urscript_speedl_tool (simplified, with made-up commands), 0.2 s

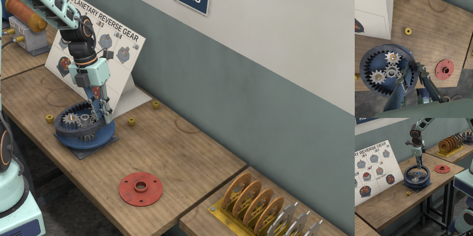R -164 818 979, 23 97 -10, 90 -25 -36, 19. Base. Camera 934, 5 64 77, 100 -7 0

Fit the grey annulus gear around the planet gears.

speedl(in_tool([0.004, -0.001, 0.017, 0.10, 0.00, -0.03]), a=5)
rq_move(237)
set_base([0.000, 0.000, 0.00])
